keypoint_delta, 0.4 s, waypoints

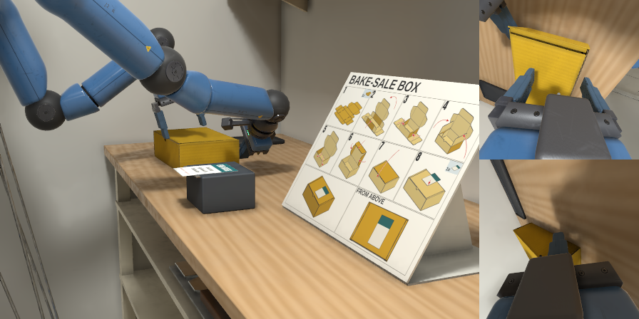R 9 303 1571, -32 64 70, 26 77 -58, 0. L -146 228 1550, 24 97 10, -88 26 -39, 94. Base. Camera 1196, 0 20 98, 100 1 0

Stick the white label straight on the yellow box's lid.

R516479482496496502499503497 L500501500
